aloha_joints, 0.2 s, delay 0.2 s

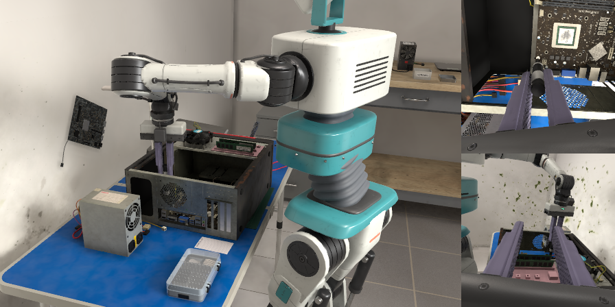R joints 74 57 -96 64 -1 96 -111, 448 -223 352, -24 97 1, 97 24 0, 42. L joints 95 49 -114 105 -92 70 1, 442 243 158, 0 0 -100, -81 -59 1, 17. Torso joints 387. Base. Camera -555 1032 739, 63 -68 -38, -73 -68 1
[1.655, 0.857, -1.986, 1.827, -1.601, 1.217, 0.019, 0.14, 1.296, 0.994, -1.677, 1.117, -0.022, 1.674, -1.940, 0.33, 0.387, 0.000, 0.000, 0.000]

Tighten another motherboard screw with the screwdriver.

[1.631, 0.869, -1.953, 1.833, -1.617, 1.232, 0.764, 0.00, 1.296, 0.995, -1.677, 1.118, -0.022, 1.674, -1.939, 0.33, 0.387, 0.000, 0.000, 0.000]
